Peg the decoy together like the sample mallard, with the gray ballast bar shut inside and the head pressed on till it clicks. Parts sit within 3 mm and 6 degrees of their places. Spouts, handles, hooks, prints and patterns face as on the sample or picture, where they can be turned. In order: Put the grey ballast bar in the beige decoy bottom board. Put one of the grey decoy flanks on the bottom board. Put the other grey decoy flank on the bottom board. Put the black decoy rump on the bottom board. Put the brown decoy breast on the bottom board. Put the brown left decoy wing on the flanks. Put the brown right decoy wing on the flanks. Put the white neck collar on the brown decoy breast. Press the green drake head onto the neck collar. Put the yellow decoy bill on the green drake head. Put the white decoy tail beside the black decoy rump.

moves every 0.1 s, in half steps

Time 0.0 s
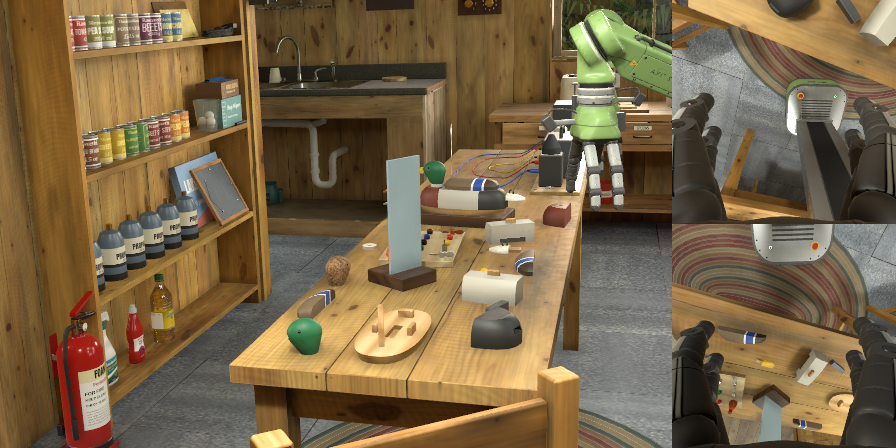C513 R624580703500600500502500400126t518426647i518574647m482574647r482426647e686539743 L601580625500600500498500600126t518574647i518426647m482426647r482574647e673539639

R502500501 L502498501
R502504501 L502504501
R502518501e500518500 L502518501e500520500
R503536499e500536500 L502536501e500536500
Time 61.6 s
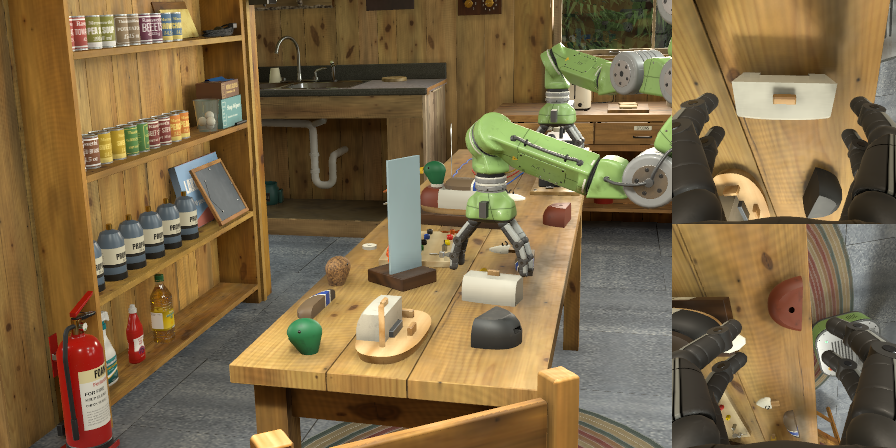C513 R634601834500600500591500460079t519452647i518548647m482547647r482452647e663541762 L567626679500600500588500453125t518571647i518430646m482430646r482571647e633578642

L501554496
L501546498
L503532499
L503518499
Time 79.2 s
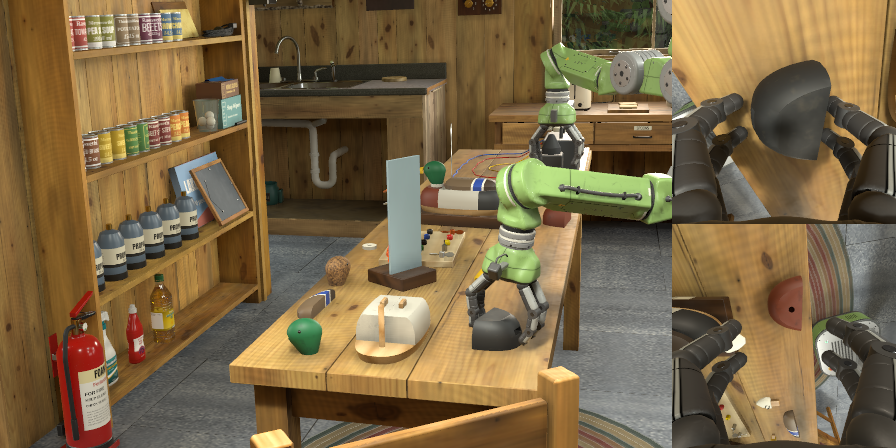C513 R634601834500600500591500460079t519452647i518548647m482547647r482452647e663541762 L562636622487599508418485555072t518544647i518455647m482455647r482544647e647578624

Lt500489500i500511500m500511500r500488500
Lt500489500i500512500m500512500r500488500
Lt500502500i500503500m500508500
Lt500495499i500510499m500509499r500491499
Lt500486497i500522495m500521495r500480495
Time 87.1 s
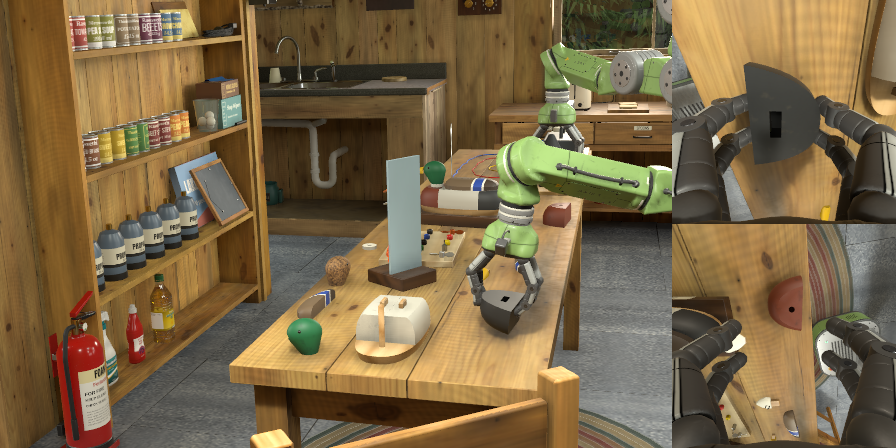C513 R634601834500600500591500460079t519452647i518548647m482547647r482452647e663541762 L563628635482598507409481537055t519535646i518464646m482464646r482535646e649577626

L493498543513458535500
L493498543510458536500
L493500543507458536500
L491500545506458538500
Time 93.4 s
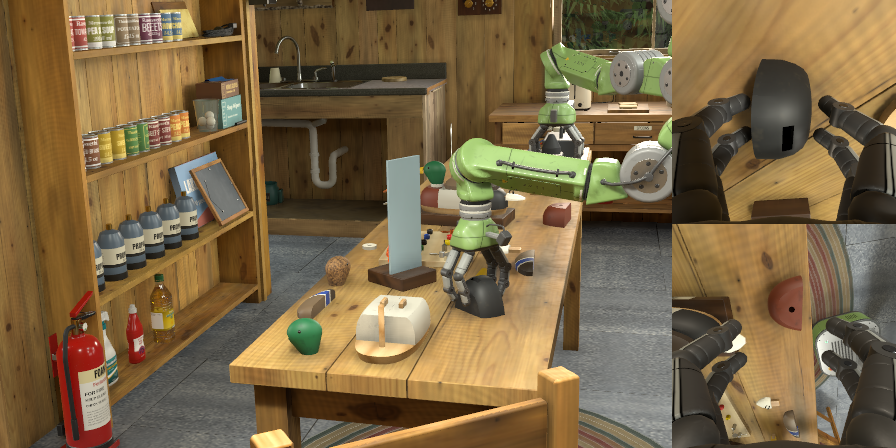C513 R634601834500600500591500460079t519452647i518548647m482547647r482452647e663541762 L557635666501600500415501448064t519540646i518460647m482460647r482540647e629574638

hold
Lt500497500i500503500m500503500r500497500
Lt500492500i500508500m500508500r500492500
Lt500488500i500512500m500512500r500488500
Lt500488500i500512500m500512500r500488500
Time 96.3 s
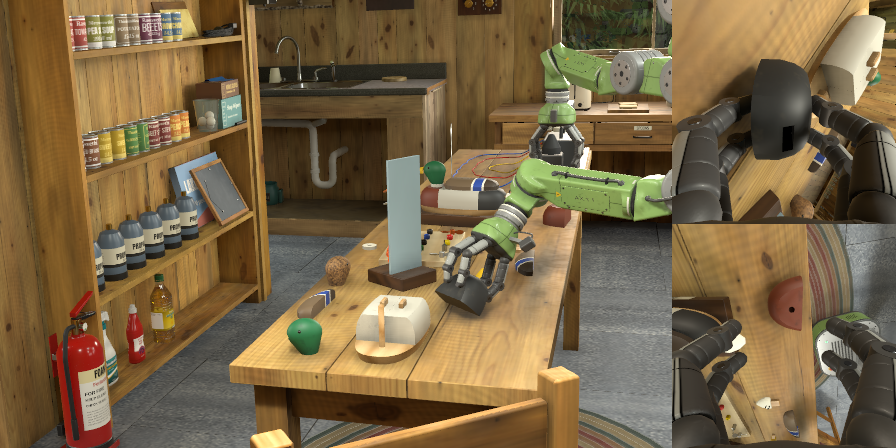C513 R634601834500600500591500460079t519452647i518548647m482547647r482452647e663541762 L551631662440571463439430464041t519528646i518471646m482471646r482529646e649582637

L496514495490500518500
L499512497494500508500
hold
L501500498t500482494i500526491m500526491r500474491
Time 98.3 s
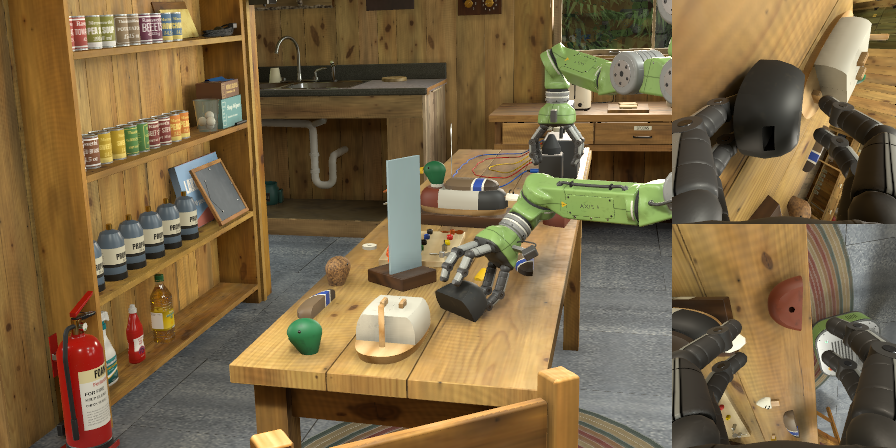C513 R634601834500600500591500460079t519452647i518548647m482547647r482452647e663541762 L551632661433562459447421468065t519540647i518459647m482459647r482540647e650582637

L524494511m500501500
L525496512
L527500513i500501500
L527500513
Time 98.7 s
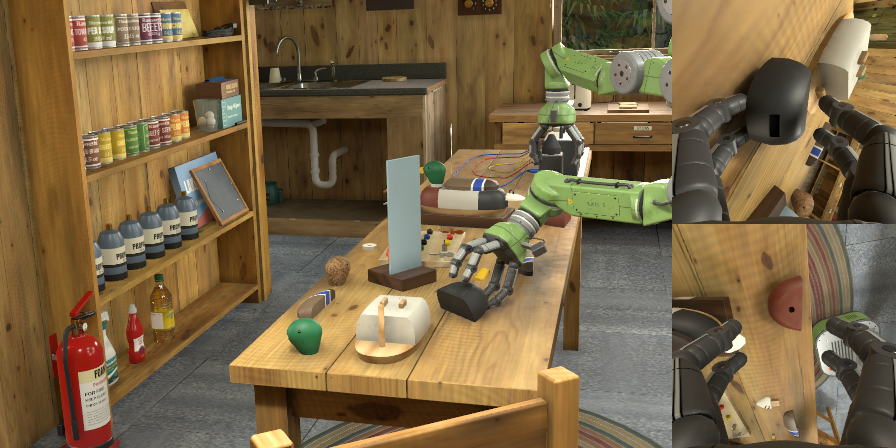C513 R634601834500600500591500460079t519452647i518548647m482547647r482452647e663541762 L555632664433562459447421469065t519540647i518459646m482459647r482540647e652582637

L527500513
L525498512
L524498511
L522500510
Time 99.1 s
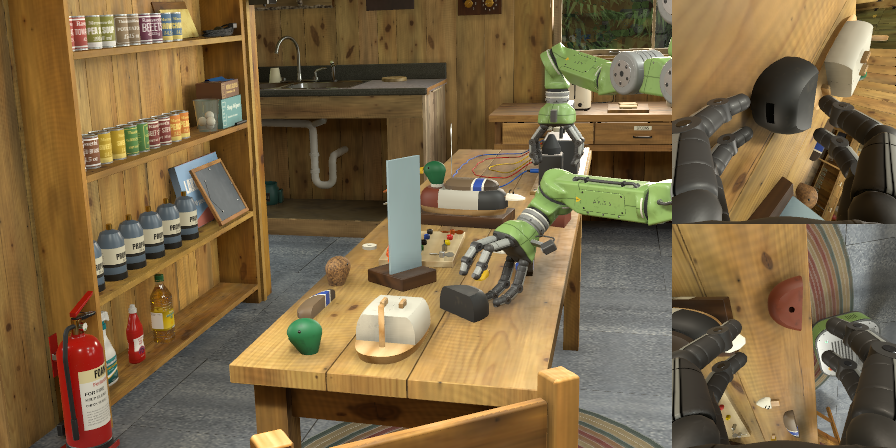C513 R634601834500600500591500460079t519452647i518548647m482547647r482452647e663541762 L561632668433562459447421468064t519540647i518460646m482460647r482540647e654582636

L514500507
L508500503
hold
L503498499
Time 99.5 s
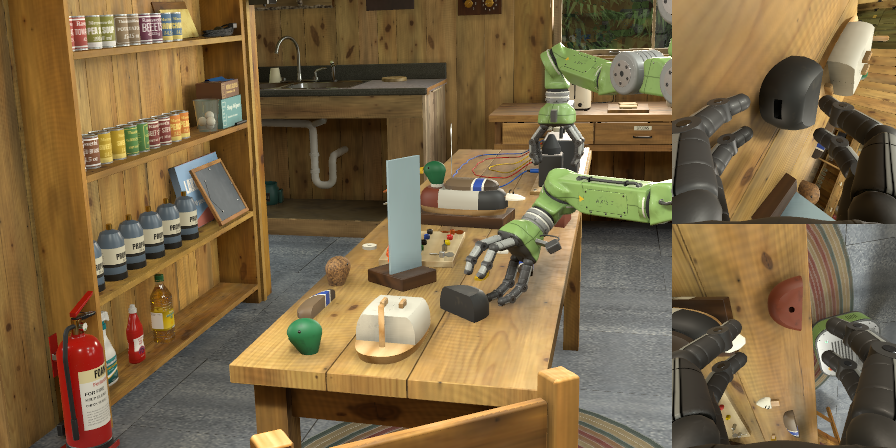C513 R634601834500600500591500460079t519452647i518548647m482547647r482452647e663541762 L563632669433562458447421468064t519540647i518460646m482460647r482540647e654583636

hold
hold
L501496498
L499490497501500498500t500503500i500497500m500498500r500503500
L498482496504500493500t500508500i500492500m500492500r500508500
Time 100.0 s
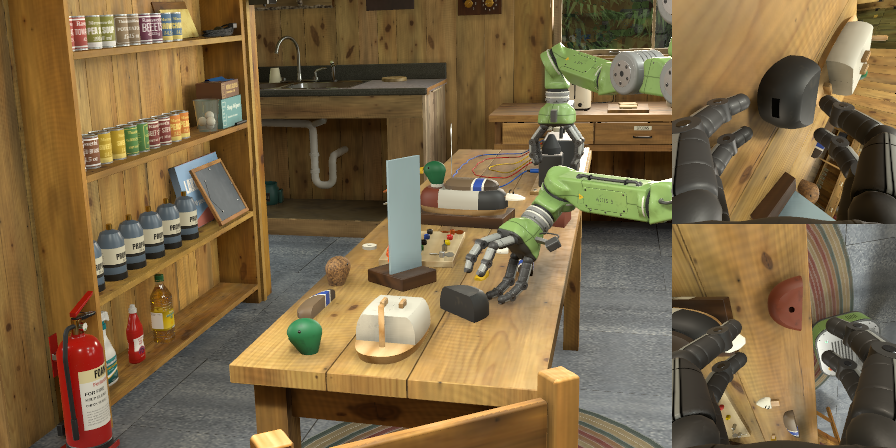C513 R634601834500600500591500460079t519452647i518548647m482547647r482452647e663541762 L563631669434563459446422468067t519542647i518459647m482459647r482541647e654582636

L494478494509500487500
L490478491515500478500
L487482487519500472500
L484486484522500467500
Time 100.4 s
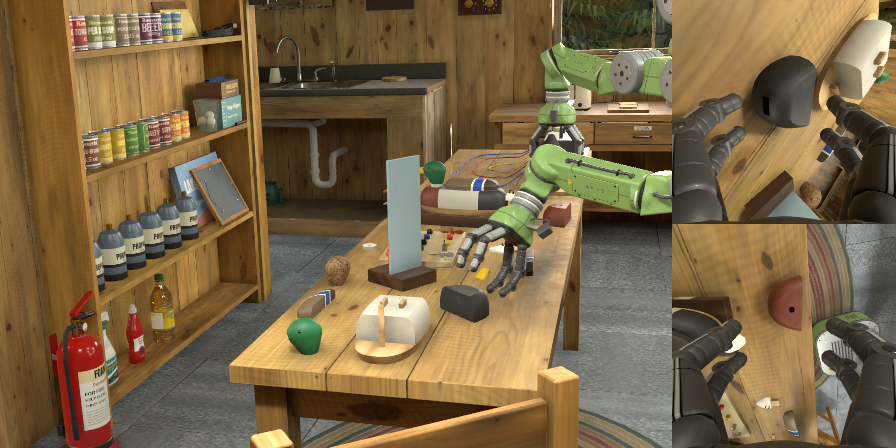C513 R634601834500600500591500460079t519452647i518548647m482547647r482452647e663541762 L561627667446577467434437460079t519548647i518452646m482452647r482547647e652581636

L483488486522502464500
L482490488523502462500
L483490486523500462500
L481490485522500464500
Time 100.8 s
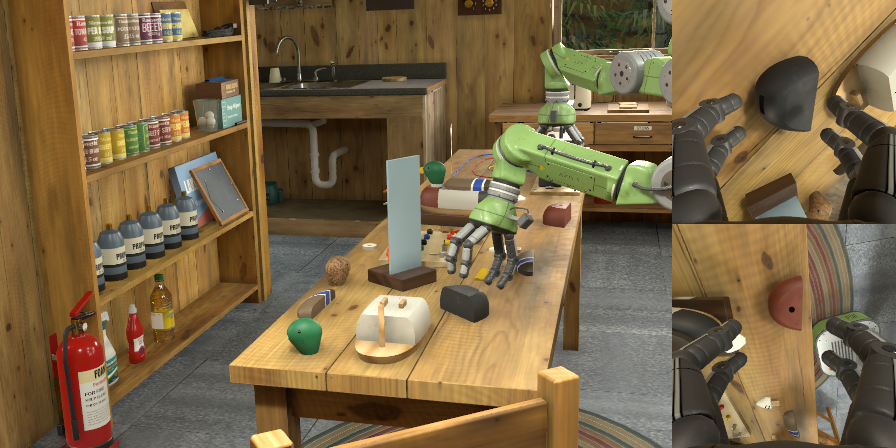C513 R634601834500600500591500460079t519452647i518548647m482547647r482452647e663541762 L557626665469593482420464452080t519548647i518452646m482452647r482547647e644578638

L481490485522500464500
L483492486522500464500
L485492487521500466500
L488494489515500474500
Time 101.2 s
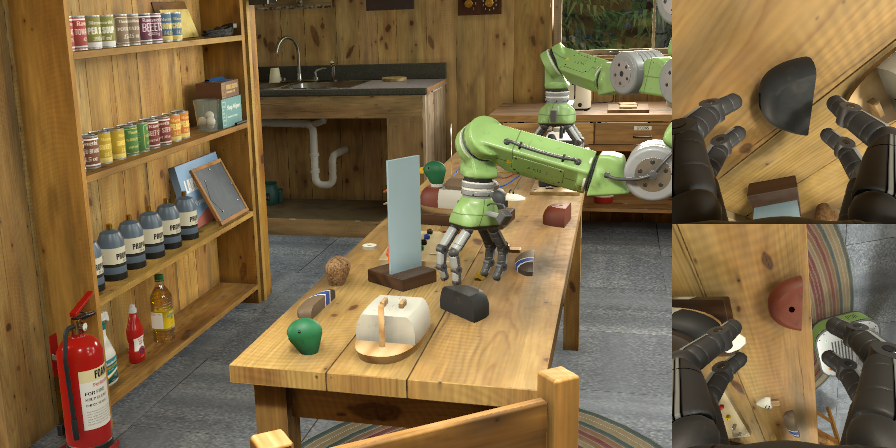C513 R634601834500600500591500460079t519452647i518548647m482547647r482452647e663541762 L554624663494600496414493449080t519548647i518452646m482452647r482547647e631573638

L491494492511500483500
L497496493507500490500
hold
hold
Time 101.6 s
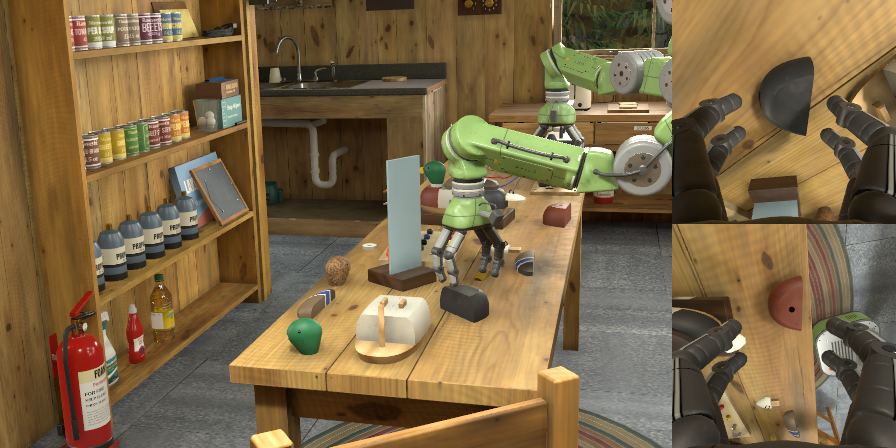C513 R634601834500600500591500460079t519452647i518548647m482547647r482452647e663541762 L553624663500600500414500449080t519548647i518452646m482452647r482547647e626571638

hold
hold
L501504498
L504510498500502500500
L504526498
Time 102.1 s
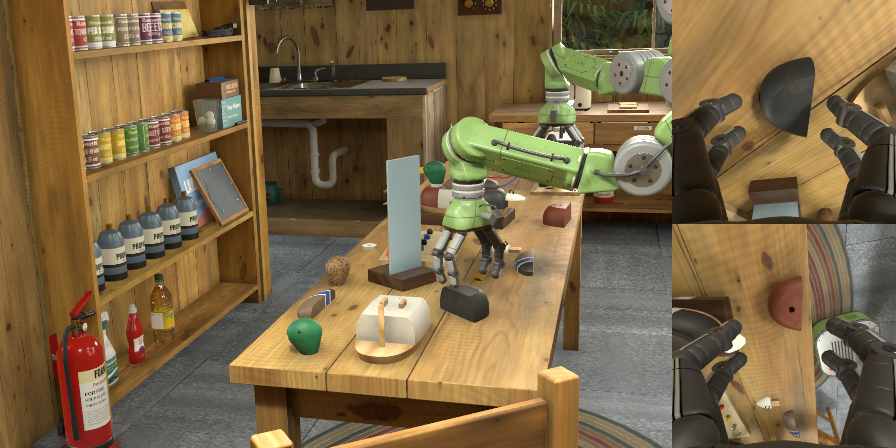C513 R634601834500600500591500460079t519452647i518548647m482547647r482452647e663541762 L553625663500600500414500449080t519548647i518452646m482452647r482547647e626571638

L504540498
L501548498
L501548498
L501538498
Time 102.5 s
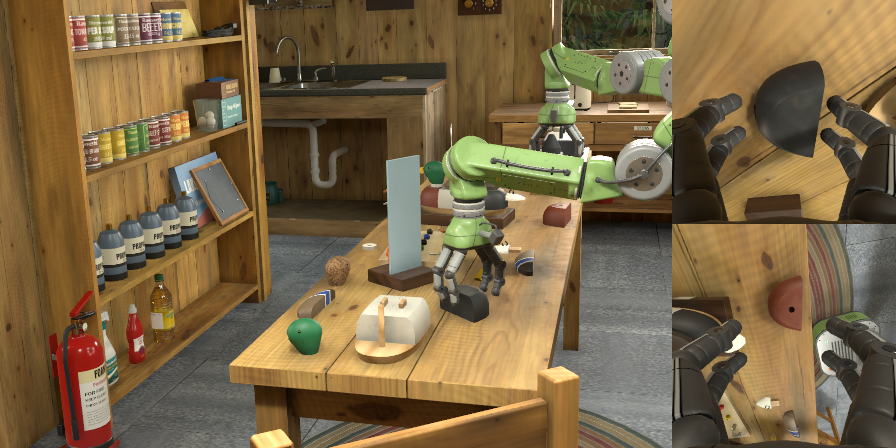C513 R634601834500600500591500460079t519452647i518548647m482547647r482452647e663541762 L554635663501600500413500450080t519548647i518452646m482452647r482547647e627573638

L501524498
L501508498
hold
hold
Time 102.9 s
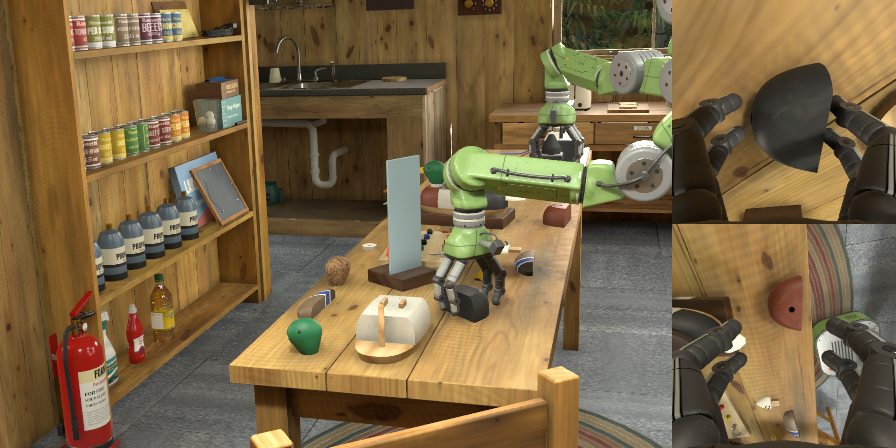C513 R634601834500600500591500460079t519452647i518548647m482547647r482452647e663541762 L554638663500600500413500450080t519548647i518452646m482452647r482547647e627574638

Lt500497500i500503500m500502500r500498500
Lt500491500i500509500m500507500r500492500
Lt500488500i500512500m500511500r500489500
Lt500490500i500512500m500511500r500488500
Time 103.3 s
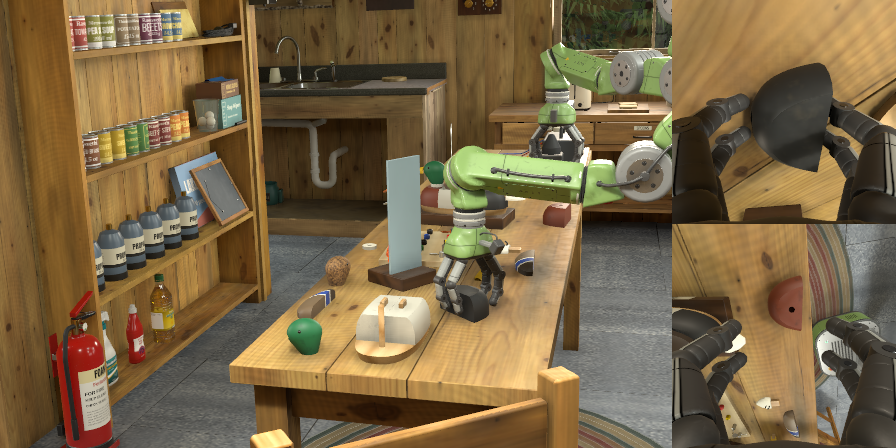C513 R634601834500600500591500460079t519452647i518548647m482547647r482452647e663541762 L554638663500600500413500450061t519538647i518461646m482459647r482540647e627574638

Lt500489500i500512500m500512500r500488500
L501500498t500501500i500499500m500512500r500497500
Lt500495499i500508499m500507499r500492499
Lt500485496i500523495m500521495r500478495
Lt500474492i500535489m500533489r500464488
Lt500472492i500538487m500536487r500461486
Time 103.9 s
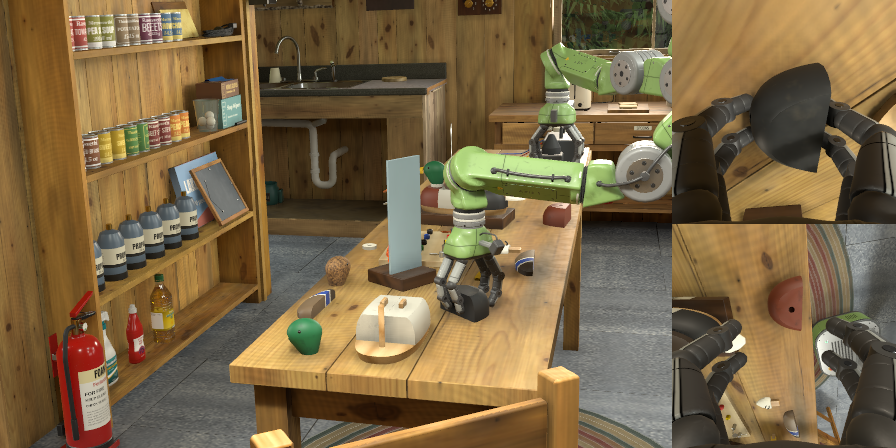C513 R634601834500600500591500460079t519452647i518548647m482547647r482452647e663541762 L554638663500600500413500450055t519535646i518464646m482464647r482536647e627573638

hold
Lt500474492m500536487r500463487
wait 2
L502494497
L499488497
L497476498498496503500
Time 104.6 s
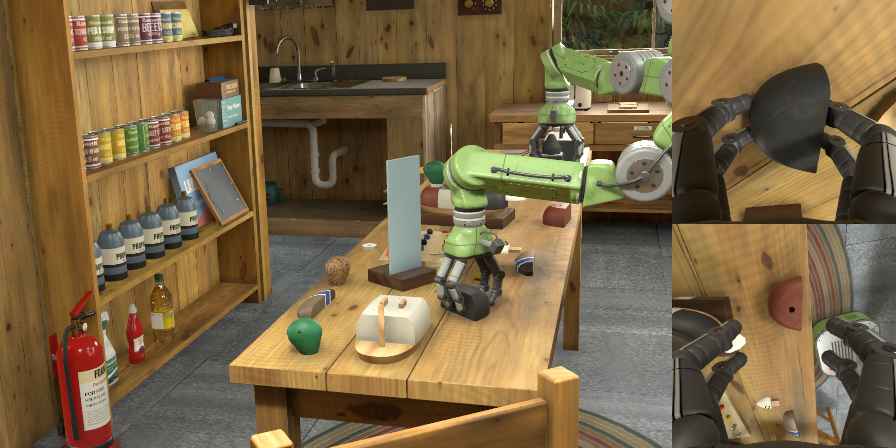C513 R634601834500600500591500460079t519452647i518548647m482547647r482452647e663541762 L554637663500600500413500450055t519535646i518464646m482464647r482535646e627573638

L491464496497492505500
L477450492492480512500
L459442489487468520500
L444452486479458524500
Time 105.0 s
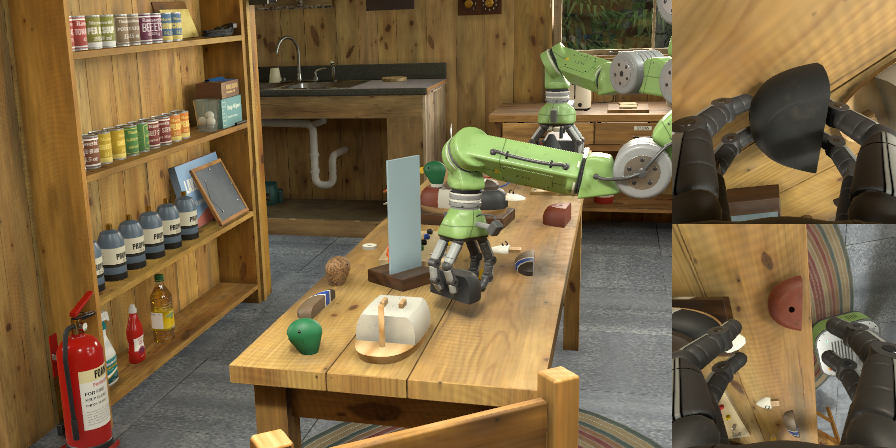C513 R634601834500600500591500460079t519452647i518548647m482547647r482452647e663541762 L550629662494600495419492441055t519535646i518464646m482464647r482535646e626572639

L434470484475452527500
L431490485472450524500
L431502485468450522500
L437510486471454519500
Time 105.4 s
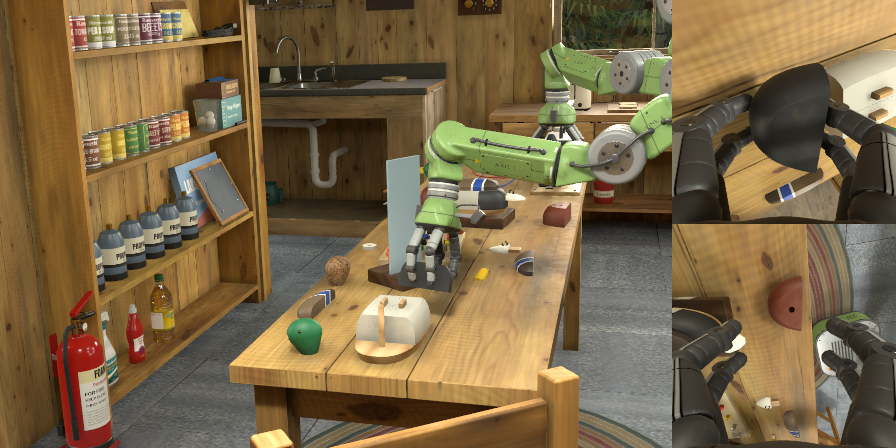C513 R634601834500600500591500460079t519452647i518548647m482547647r482452647e663541762 L533625658482593469451464420055t519535646i518464646m482464647r482535646e616565646

L447514489476462515500
L467512492484476509500
L484504494491488503500
L498502496496496502500
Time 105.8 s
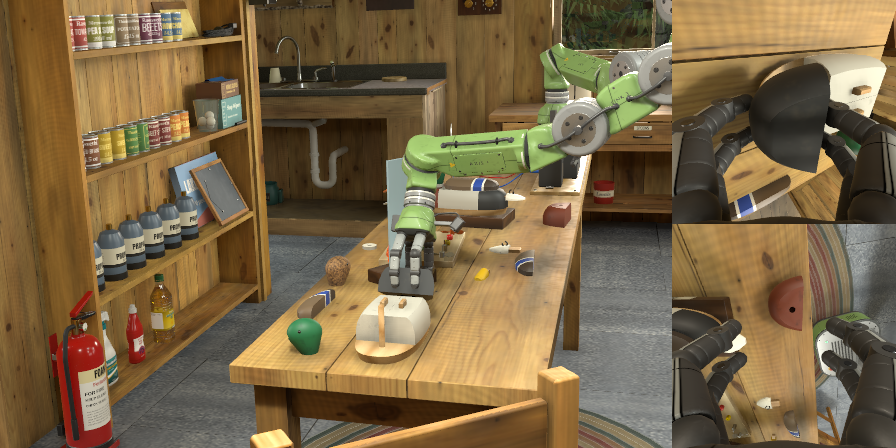C513 R634601834500600500591500460079t519452647i518548647m482547647r482452647e663541762 L525627656484587453471450418055t519535646i518464646m482464647r482535646e604554653

L502498497
hold
hold
hold
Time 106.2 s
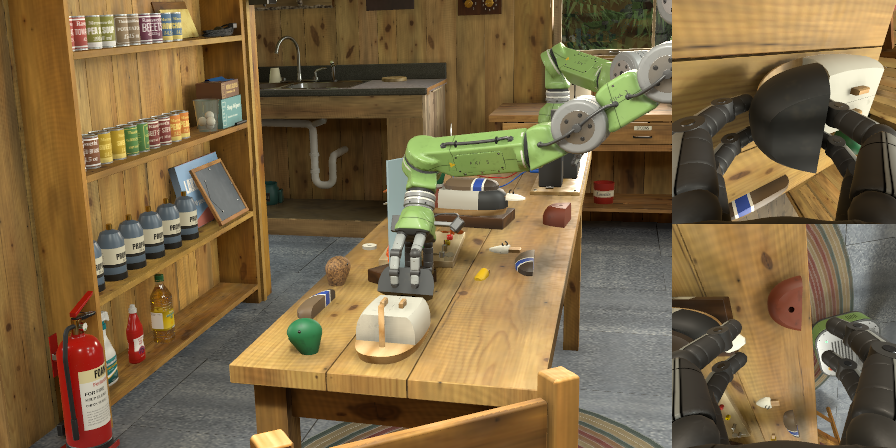C513 R634601834500600500591500460079t519452647i518548647m482547647r482452647e663541762 L525627656483586453471450418055t519535646i518464646m482464647r482535646e604554654

hold
L502498494
L499498490501500498500
L498502484
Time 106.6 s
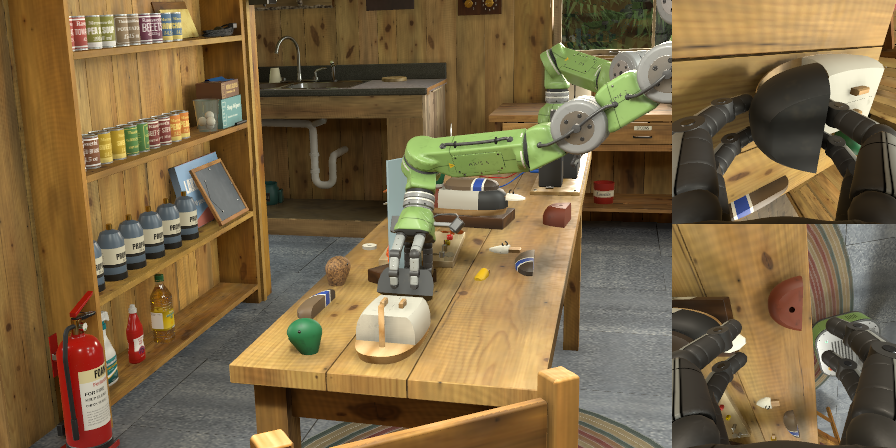C513 R634601834500600500591500460079t519452647i518548647m482547647r482452647e663541762 L525627655484587453471450418055t519535646i518464646m482464647r482535646e603554653

L497506483501500498500
L499510487
L501512496
L504512498
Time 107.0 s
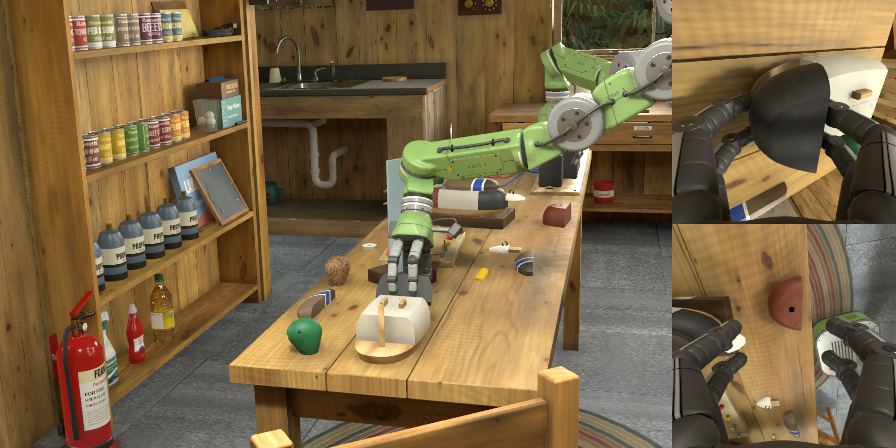C513 R634601834500600500591500460079t519452647i518548647m482547647r482452647e663541762 L524630653485587453470451418055t519535646i518464646m482464647r482535646e602553653

hold
L502500497
hold
hold
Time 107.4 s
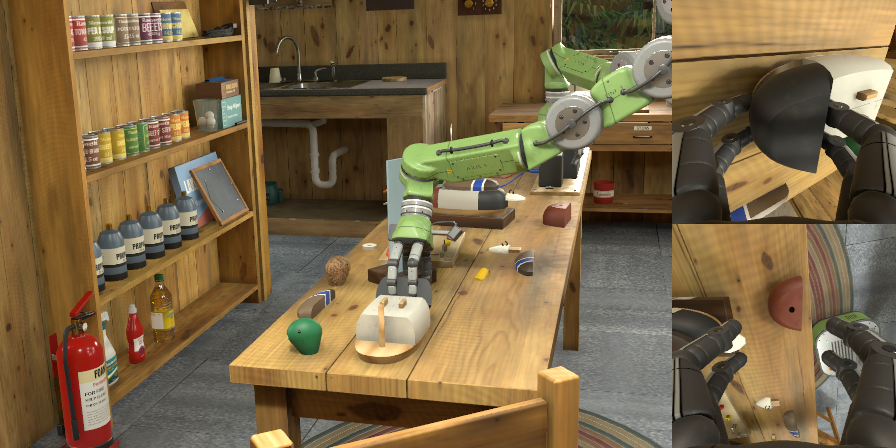C513 R634601834500600500591500460079t519452647i518548647m482547647r482452647e663541762 L524631653484587453471451418055t519535646i518464646m482464647r482535646e601552653

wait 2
Lt499481495i500529492m500528492r500471492
Lt500493499i500510499m500510499r500490499
Lt500501500i500499500m500499500r500501500
Li500499500m500499500r500501500
Lt500502500i500499500m500499500r500501500
Lt500502500i500498500m500499500r500502500
Lt500505500i500496500m500496500r500504500
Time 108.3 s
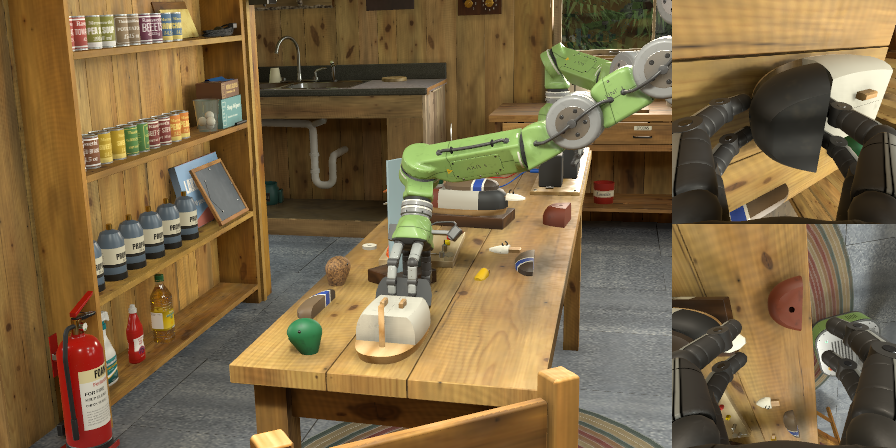C513 R634601834500600500591500460079t519452647i518548647m482547647r482452647e663541762 L524631653484587453471451418061t519538646i518461647m482462647r482538647e601552653

Li500496500m500496500r500505500
Li500498500r500503500
hold
Lt500503501
L502496497
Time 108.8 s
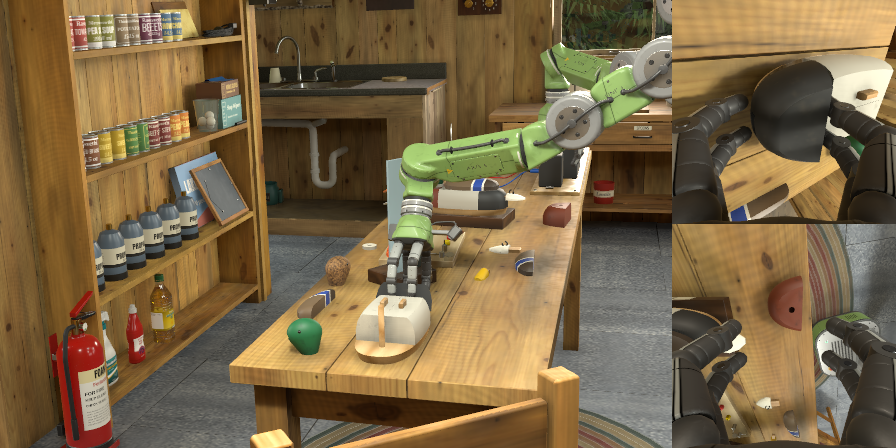C513 R634601834500600500591500460079t519452647i518548647m482547647r482452647e663541762 L524631653484587453471451418066t519540646i518458647m482458647r482542647e601552653

L502492497
L503480495t499504500
L504466498t499503500
L507462504504500498500t500500499
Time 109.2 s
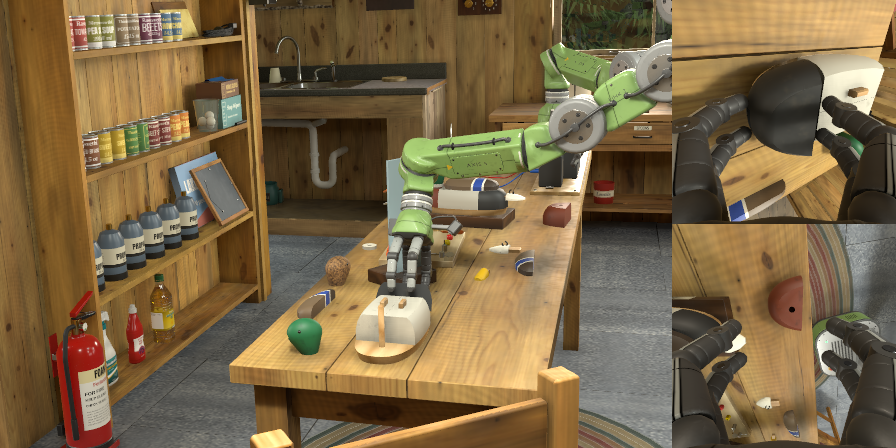C513 R634601834500600500591500460079t519452647i518548647m482547647r482452647e663541762 L524627653484587453471451418070t518544647i518458647m482458647r482542647e603554652

L508462510509500497500t500498500
L511474519516500494500
L513488528522500493500t500499500
L508500520516500494500
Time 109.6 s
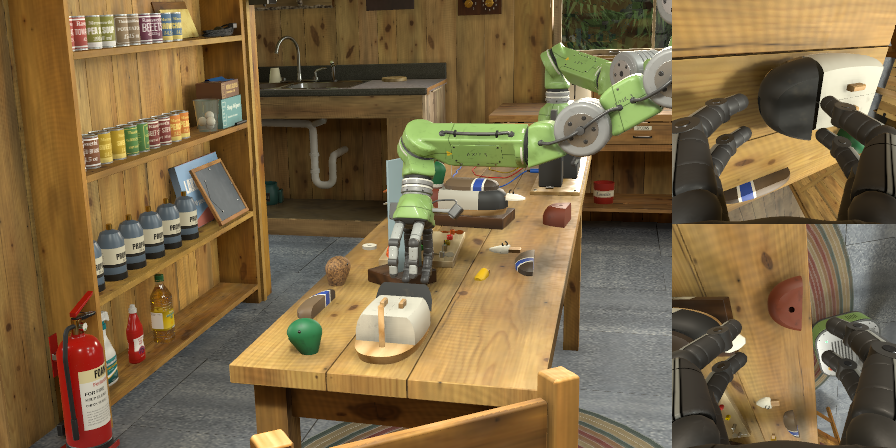C513 R634601834500600500591500460079t519452647i518548647m482547647r482452647e663541762 L525622658487592463469461413068t518542647i518458647m482458647r482542647e604555651

L504508505509500497500
L499514490
L498522482
L497526479
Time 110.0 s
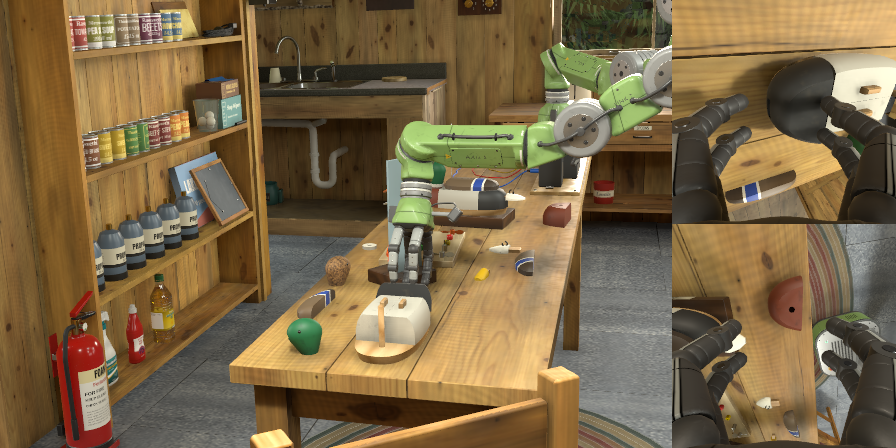C513 R634601834500600500591500460079t519452647i518548647m482547647r482452647e663541762 L525624657488593466468464412068t518543647i518458647m482458647r482545646e603555650

L501532484r500496500
L503534492t500497500i500503500m500503499r500495500
L505536496t500485499i500517498m500517498r500480499
L507534497t500473497i500530494m500530494r500465496
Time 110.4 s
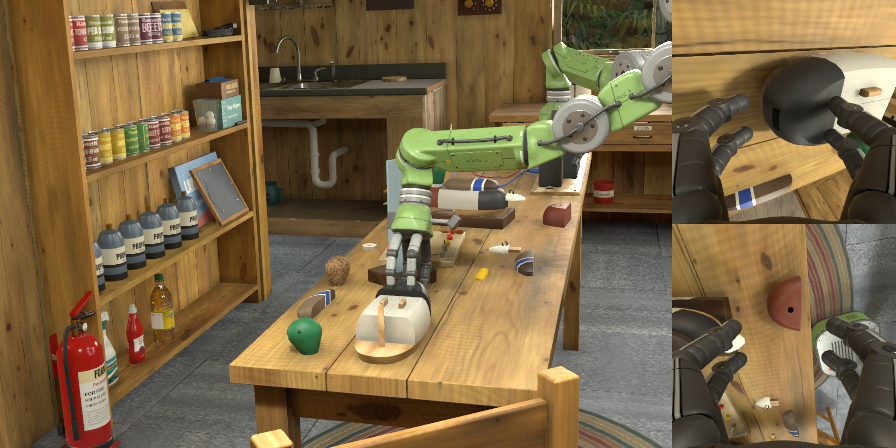C513 R635601834500600500591500460079t519452647i518548647m482547647r482452647e663541762 L524626656487593465469462412073t518549646i518460647m482460646r482551646e602554650

L508530496t500478498i500519496m500519496r500472498
L508520498t500486500i500501500m500501500r500482500
L509512501t500493501i500488503m500487503r500491501
L512508508t500493501r500486500
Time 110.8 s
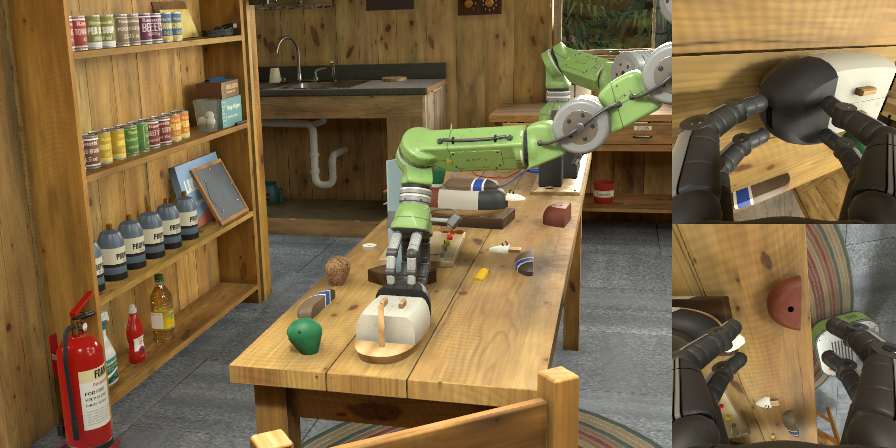C513 R634601834500600500591500460079t519452647i518548647m482547647r482452647e663541762 L524626655487592464470461413051t519542646i518475645m482475645r482546646e602554650

L514506514t500492500i500494501m500494501r500485500
L513508516m500498500r500485500
L512516511t500495500i500498500m500497500r500489500
L511526502t500498500i500496500m500495500r500492500
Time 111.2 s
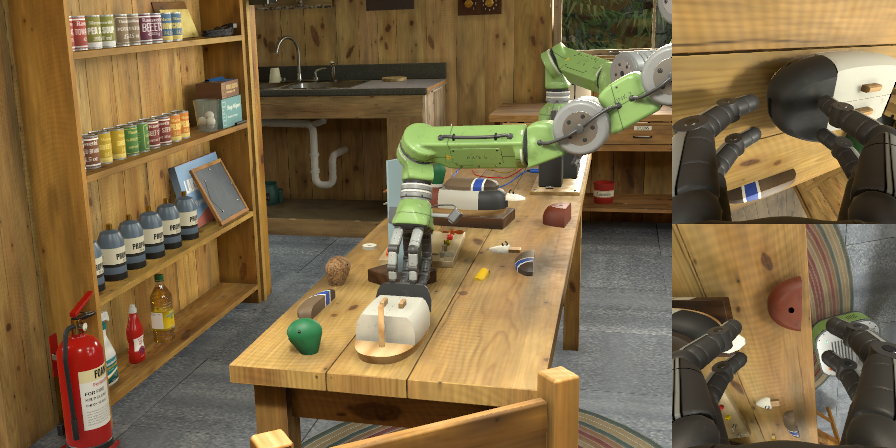C513 R634601834500600500591500460079t519452647i518548647m482547647r482452647e663541762 L525624659487593465469462413055t519539646i518468646m482468646r482543646e603554651

L508538496t500499500i500494500m500495500r500494500
L507544493t500499500m500495500r500495500
L509548494i500496501m500496501r500493501
L511546495t499494501r500491501
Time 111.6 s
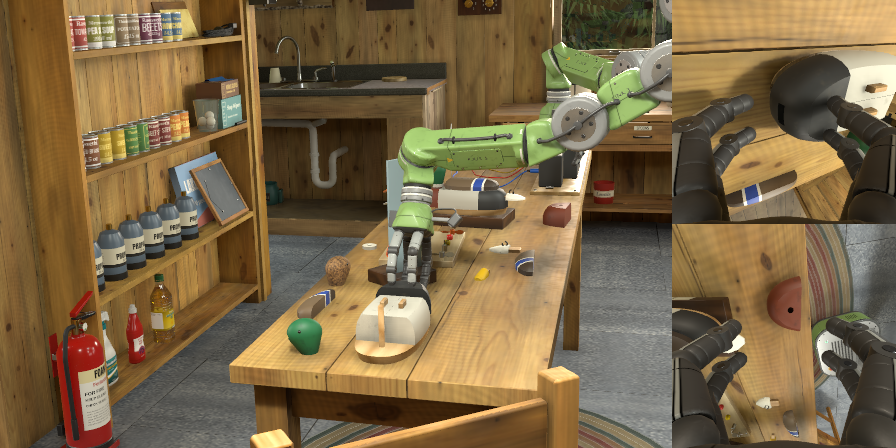C513 R635601834500600500591500460079t519452647i518548647m482547647r482452647e663541762 L525627659486592463470461413071t519550646i518463646m482462646r482551645e602553652

L511542495t499486501i500504500m500504500r500482501
L511536495t500476499i500517497m500517497r500469498
L511530495t500469498i500524495m500524495r500465497
L512522496t500479499i500509498m500509498r500471498
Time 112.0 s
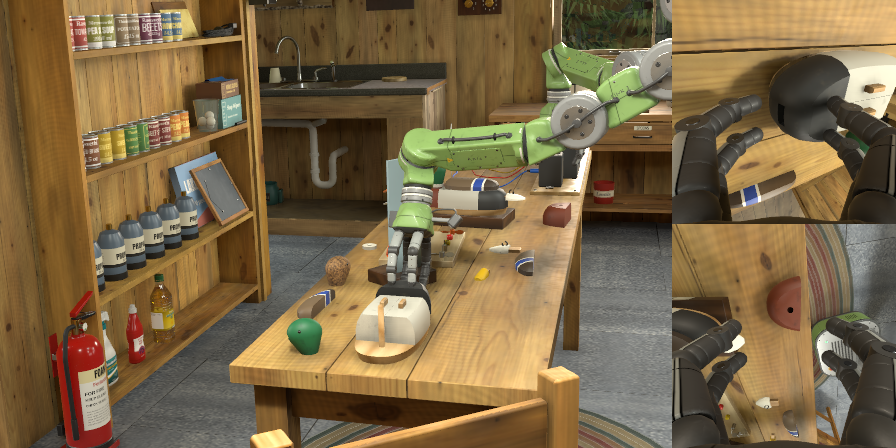C513 R635601834499600500591500460079t519452647i518548647m482547647r482452647e663541762 L525626659485591462470459413053t519545646i518476644m482475644r482547645e602553652

L512520496t500483499i500501500m500502500r500475499
Lt500489499i500497501m500498501r500482499
Lt500496500i500496501m500496501r500494501
L508526488t500500501i500493502m500493502r500501502
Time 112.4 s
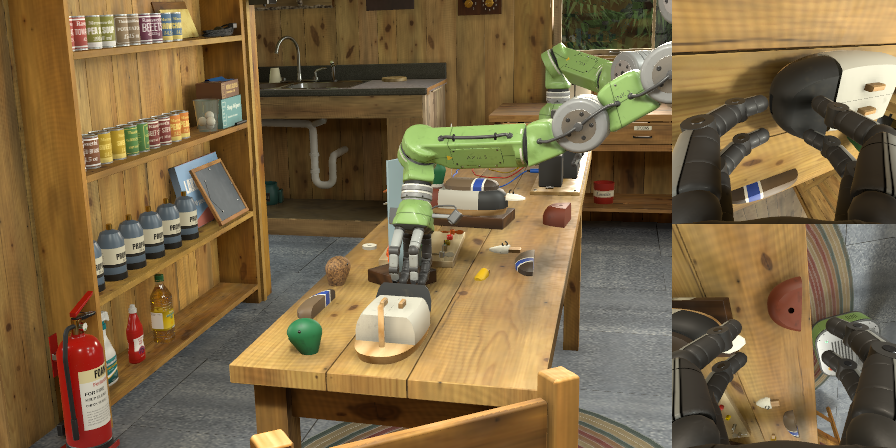C513 R634601834500600500591500460079t519452647i518548647m482547647r482452647e663541762 L525625660486592464469461413040t519533645i518477644m482477644r482528644e603554652

Lt500502501i500490502m500490502r500505502
Lt500505502i500490502m500489502r500508503
L507530490i500491501m500491501r500508503
L508534488t500504501m500494500r500508502
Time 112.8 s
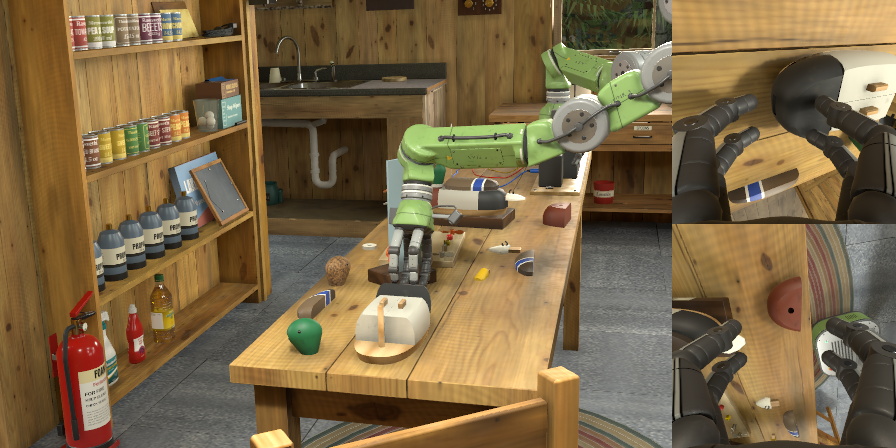C513 R635601834500600500591500460079t519452647i518548647m482547647r482452647e663541762 L525625660487593465469462413053t519536646i518467646m482467646r482531644e603554652

L508542488i500495500m500496500r500506502
L509552487t499500500m500497500
L511560488r500500503
L512564489t499494501i500498500m500498500
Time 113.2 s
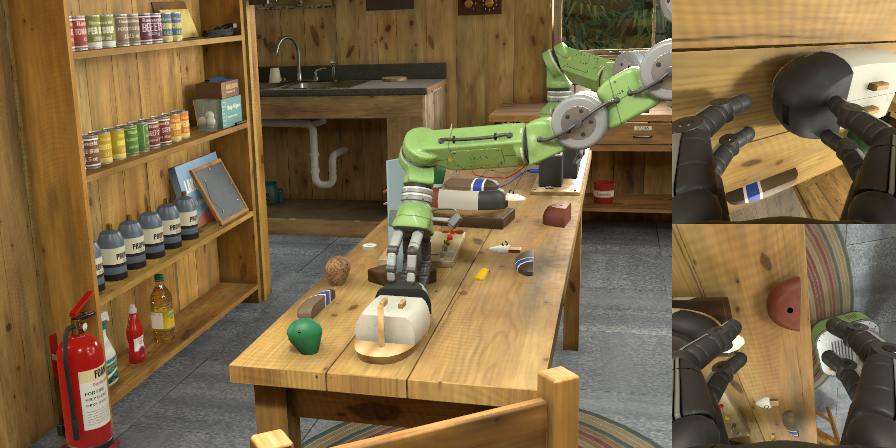C513 R635601834499600500591501460079t519452647i518548647m482547647r482452647e663541762 L524626660484592463470460413072t519550646i518462647m482462647r482549644e602552652

L513562487t500487501i500504500m500504500r500486502
L512556486t500472500i500518498m500517498r500474501
L513546487
L512538489
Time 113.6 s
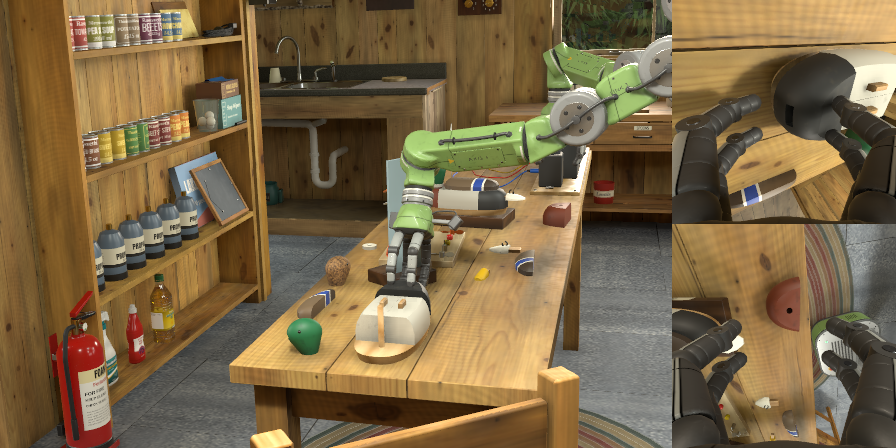C513 R635601834499600500591501460079t519452647i518548647m482547647r482452647e663541762 L524627659484591461471458414059t519549646i518474645m482473645r482550645e601552653

L512528489i500505499
L512522489t499489499i500491501m500492501r500485500
L511524491t499492499i500492501m500493501r500487500
L509524490t500495500i500494501m500495501r500490500
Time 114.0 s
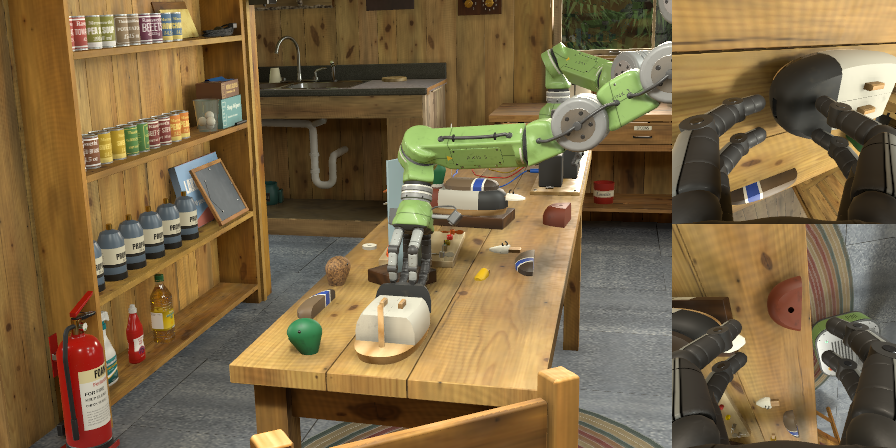C513 R634601834500600500591500460079t519452647i518548647m482547647r482452647e663541762 L525625660486592463469460413048t519536645i518473646m482472646r482537645e602553652

Lt500498500i500496500m500496500r500495501
Lt500501501i500494501m500494501r500499502
L508526488t500503501i500493501m500493501r500502502
Lt500504501i500494500m500494500r500503501
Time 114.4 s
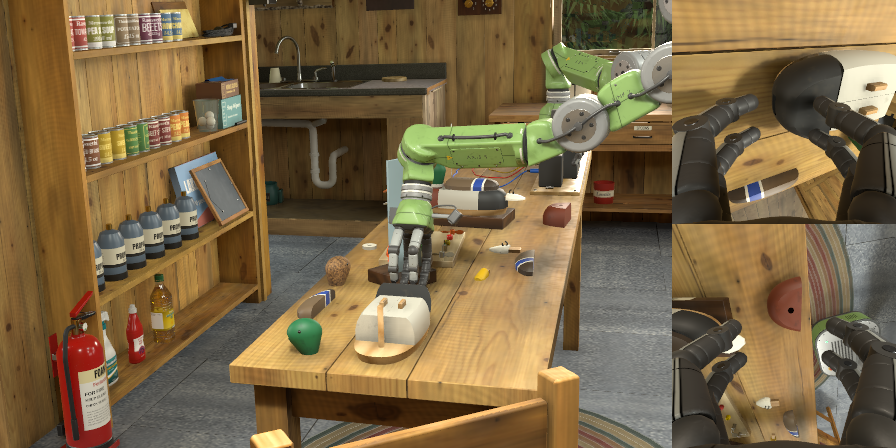C513 R635601834500600500591500460079t519452647i518548647m482547647r482452647e663541762 L525625660487592464469462413053t519535646i518467646m482467646r482535645e603554652

L508526488t500504501i500495500m500495500r500504502
L508528488t500503501i500496500m500496500
L509532490
L510540492i500498500m500498500r500497501
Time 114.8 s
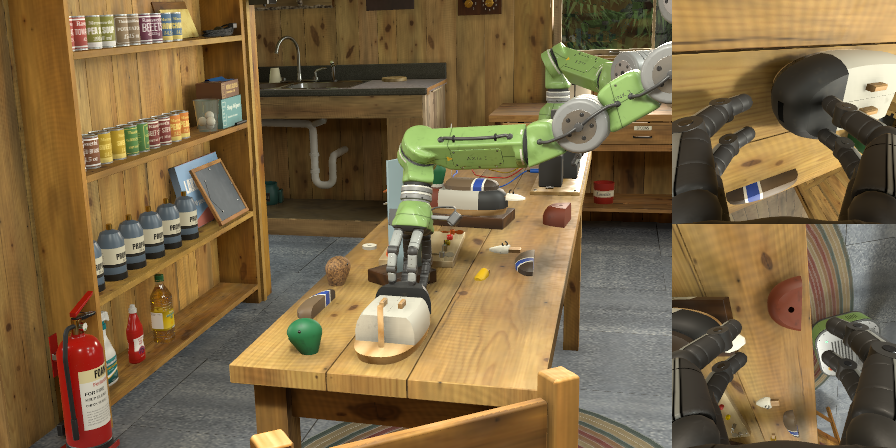C513 R634601834500600500591500460079t519452647i518548647m482547647r482452647e663541762 L524626659486592464469462413067t519545646i518462646m482462646r482545646e603554651

L512550493t500496500
L514560493t500489500i500504500m500504500r500487500
L513566492t500479499i500515498m500515498r500473499
L512570489t500468497i500528494m500528494r500459495
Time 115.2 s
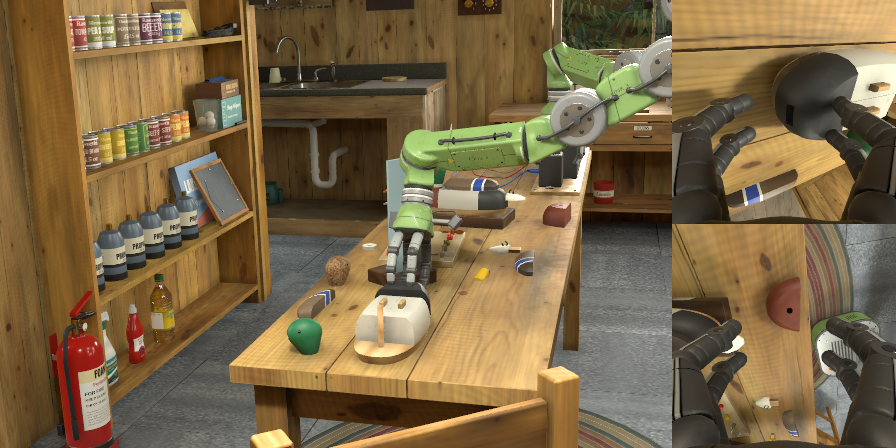C513 R635601834499600500591501460079t519452647i518548647m482547647r482452647e663541762 L524627660484591462470459414073t519552645i518463646m482463646r482552645e601551653

L513574487t500466496i500525493m500525493r500457494
L489510498501500498500t500468497i500515496m500515496
L489512498i500504499m500504499r500462495
Lt500486498r500481497
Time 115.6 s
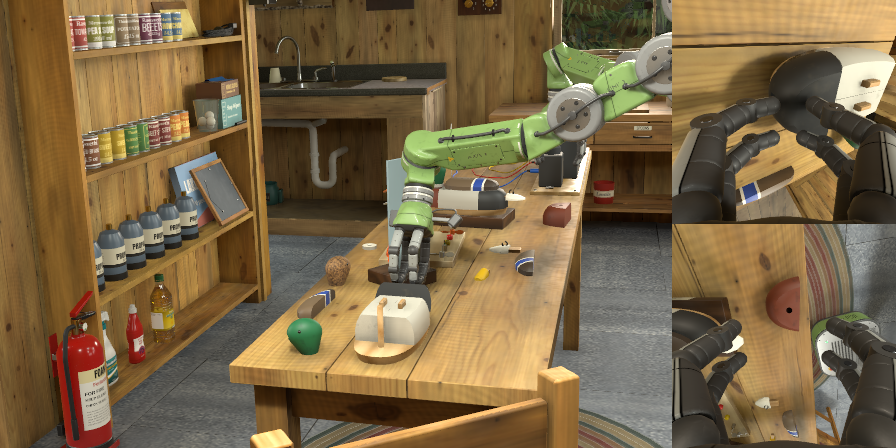C513 R635601834500600500591500460079t519452647i518548647m482547647r482452647e663541762 L523626660483588457472453416020t519525642i518489641m482489641r482516640e600549655

Lt499495501i500499501m500499501r500497501
hold
Lt499508506i500483506m500483506r500517507
Lt499514505i500478505m500478505r500522505
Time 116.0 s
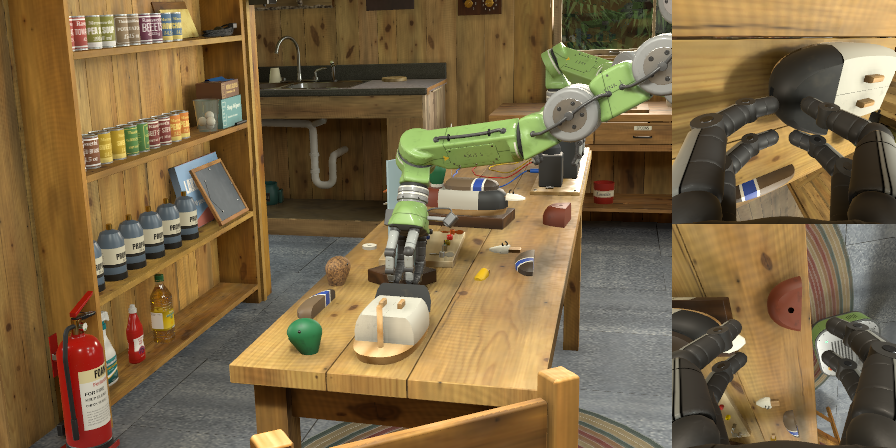C513 R635601834500600500591500460079t519452647i518548647m482547647r482452647e663541762 L522625660484590459471456415022t518523643i518485643m482485643r482515643e600549655

Lt500522505i500475504m500475504r500524504
L502522489503500499500t500525503i500482501m500482501r500519501
Lt500521501r500516500
Lr500512500
